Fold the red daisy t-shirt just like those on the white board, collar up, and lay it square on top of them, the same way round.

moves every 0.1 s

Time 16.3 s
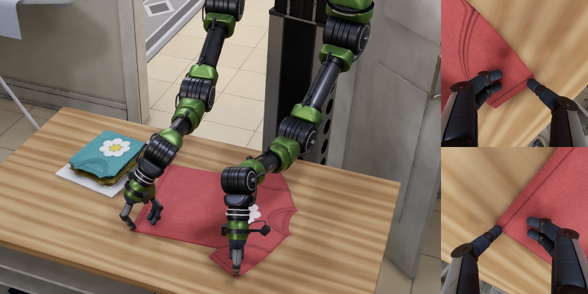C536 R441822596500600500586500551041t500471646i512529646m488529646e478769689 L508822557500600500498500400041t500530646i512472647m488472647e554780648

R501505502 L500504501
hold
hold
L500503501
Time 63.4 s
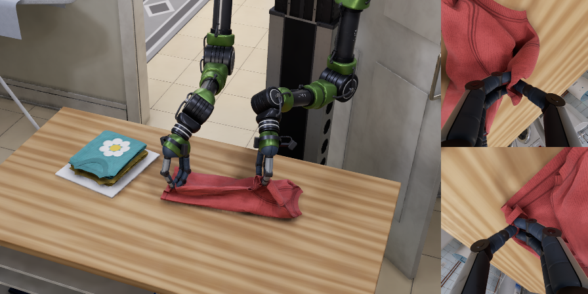C536 R462813630492593465576528559000t500496646i512508646m488508646e495768745 L529802621492593465514466407000t500505640i512492644m488492644e594772714

R504507516491500502500 L508519531491503501500
R503508513491500502500 L506521524491502501500
R502508510492500502500 L504521518492502501500t500479488m500520490
R502507506493500502500 L503519512494502501500
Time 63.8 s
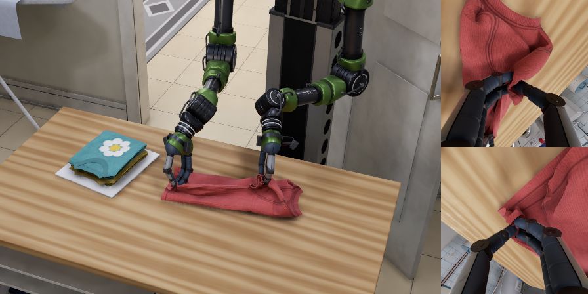C536 R463815634490589456575536555000t500496646i512508646m488508646e496770753 L531809629490589456512457411000t500506641i512492644m488492644e603771721

R501506504495500501500 L502517508495502501500i500519491
R501504502496500501500 L501512504t500479487
R500503502 L501509503497501500500i500519490
hold
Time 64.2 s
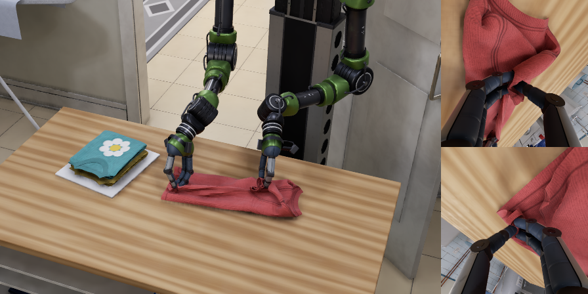C536 R463817634489587451575539554000t500496646i512508646m488508646e497771756 L531813631489587452511453413000t500506641i512492644m488492645e606771723

Li500519490
hold
hold
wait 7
R501500500501500500500 L500501499502500500500
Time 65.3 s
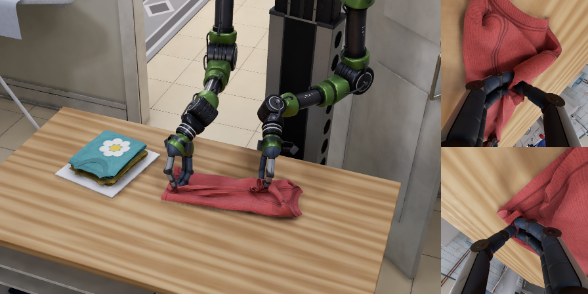C536 R463817635489587451575540553000t500496646i512508646m488508646e497771756 L531814631489586451510452413000t500506641i512492644m488492645e607771723

R501501500503500499500 L500503497503500499500
R500502500505500499500 L500506495505500499500
R500503499506500498500 L500507495506500498500
R500503499506500499500 L500507495506500498500
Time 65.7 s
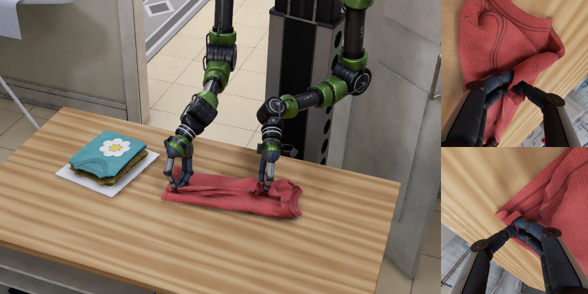C536 R463818634490589456575536555000t500496646i512508646m488508646e496771754 L531816629490589456510457410000t500506641i512492644m488492645e604771722

R500502499506500499500 L499506496505500499500
L500504497504500499500
hold
hold
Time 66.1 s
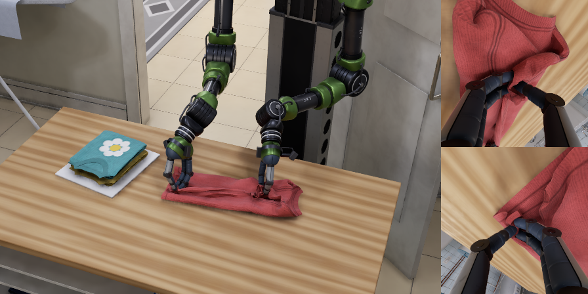C536 R463819634491591460575533557000t500496646i512508646m488508646e496770752 L531818628491591460509461408000t500506641i512492644m488492645e602771721

L500499501
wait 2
R500498501t500531478i500476487m500475486 Lt500479488i500518491m500519490
Rt500518488i500487493m500486493 L500498501t500490494i500508495m500509495
R500497501t500492498i500507499m500507499 L500497501t500510502i500491500m500492500
